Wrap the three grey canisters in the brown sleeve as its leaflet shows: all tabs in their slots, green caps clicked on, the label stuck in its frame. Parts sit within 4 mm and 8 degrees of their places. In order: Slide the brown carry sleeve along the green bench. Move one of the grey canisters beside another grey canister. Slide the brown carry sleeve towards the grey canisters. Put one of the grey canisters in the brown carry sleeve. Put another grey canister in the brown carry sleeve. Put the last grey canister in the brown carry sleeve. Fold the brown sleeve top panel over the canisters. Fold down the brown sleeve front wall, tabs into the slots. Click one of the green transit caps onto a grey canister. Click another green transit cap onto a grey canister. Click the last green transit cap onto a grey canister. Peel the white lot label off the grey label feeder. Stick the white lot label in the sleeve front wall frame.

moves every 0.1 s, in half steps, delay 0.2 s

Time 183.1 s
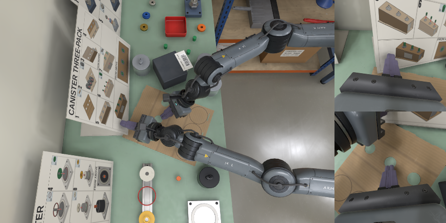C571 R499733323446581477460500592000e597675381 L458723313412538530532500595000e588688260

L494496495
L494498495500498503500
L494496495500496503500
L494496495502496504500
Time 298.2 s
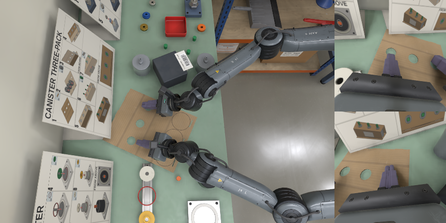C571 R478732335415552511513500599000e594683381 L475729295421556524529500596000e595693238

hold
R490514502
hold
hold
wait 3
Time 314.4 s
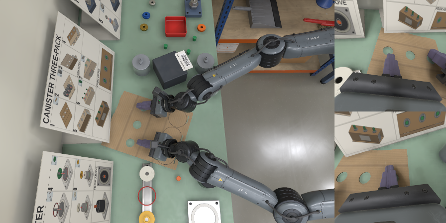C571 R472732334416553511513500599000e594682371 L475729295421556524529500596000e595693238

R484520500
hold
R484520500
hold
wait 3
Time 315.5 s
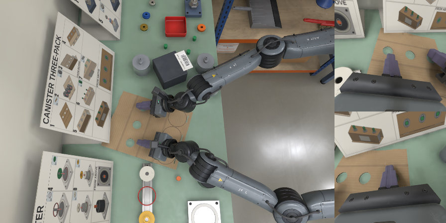C571 R472732334416552511513500599000e594682370 L475729295421556524529500596000e595693238

hold
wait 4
R486520501
hold
hold
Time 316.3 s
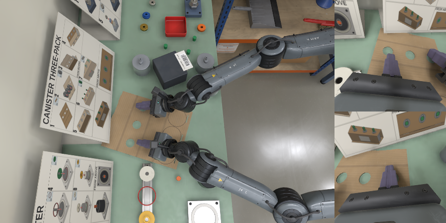C571 R472732334416552511513500599000e594682370 L475729295421556524529500596000e595693238

hold
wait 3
R487520502
hold
hold
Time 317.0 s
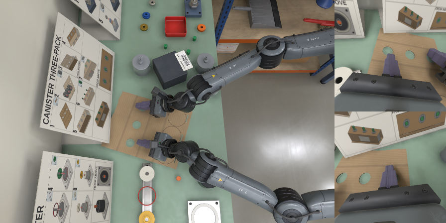C571 R471732334416552511513500599000e594682369 L475729295421556524529500596000e595693238

hold
hold
hold
hold
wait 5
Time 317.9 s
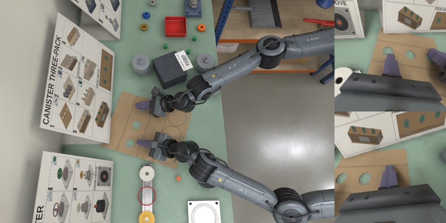C571 R471732334416552511513500599000e594682369 L475729295421556524529500596000e595693238

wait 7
R489518501
hold
hold
hold
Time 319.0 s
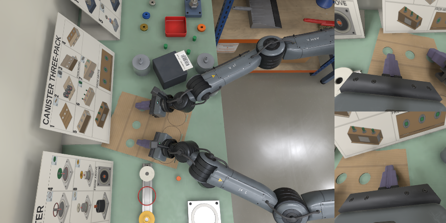C571 R471732334416552511513500599000e594682369 L475729295421556524529500596000e595693238

hold
hold
R487518502
hold
R486516501
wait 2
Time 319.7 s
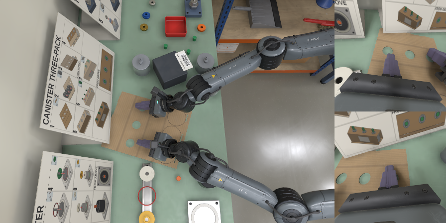C571 R471732334416553511513500599000e594682368 L475729295421556524529500596000e595693238

hold
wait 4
R484514500
hold
hold
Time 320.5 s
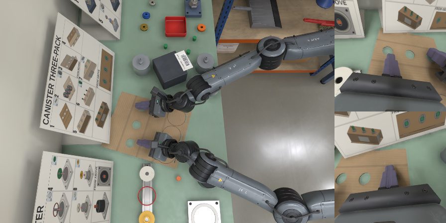C571 R471732334416553511513500599000e594681368 L475729295421556524529500596000e595693238

hold
hold
hold
R484514500
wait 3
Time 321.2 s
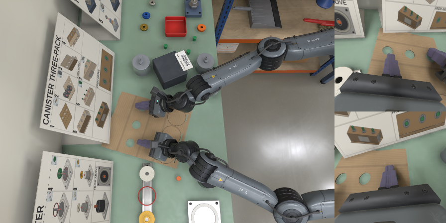C571 R471732334416553511513499599000e594681367 L475729295421556524529500596000e595693238

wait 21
R484514500
hold
hold
R482514500
hold
hold
hold
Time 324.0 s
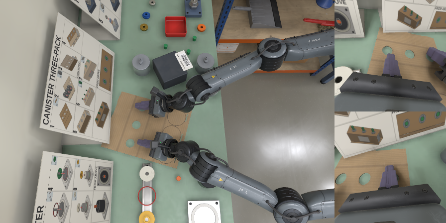C571 R471732334416553511513499599000e594681366 L475729295421556524529500596000e595693238

hold
hold
R482514500
hold
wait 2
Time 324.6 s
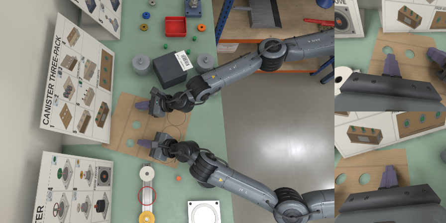C571 R471732334416553511513499599000e594681366 L475729295421556524529500596000e595693238

hold
hold
hold
hold
hold
R482514500
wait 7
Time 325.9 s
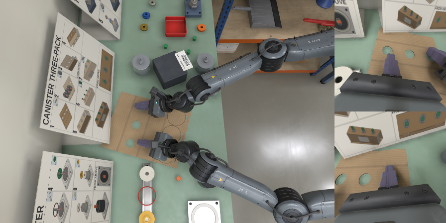C571 R470732334416553511513499599000e594681366 L475729295421556524529500596000e595693238

hold
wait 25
R482514500
hold
hold
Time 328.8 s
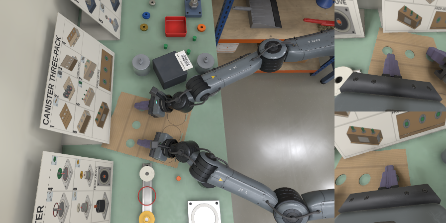C571 R470732334416553511513499599000e594681365 L475729295421556524529500596000e595693238

hold
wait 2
R482514500
R479514500
hold
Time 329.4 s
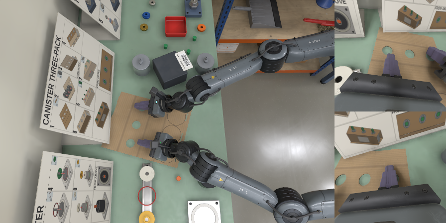C571 R470732334416553511513499599000e594681365 L475729295421556524529500596000e595693238

R491494498499500502500
hold
hold
hold
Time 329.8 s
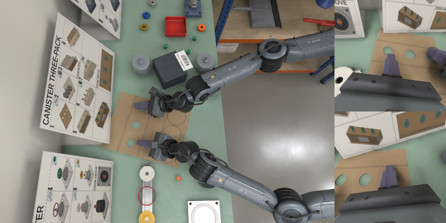C571 R469731334416554511513500599000e593680365 L474728294420556524529500596000e595693237

hold
R502496501502498504500
R504494501502498507500
R507494501501498508500
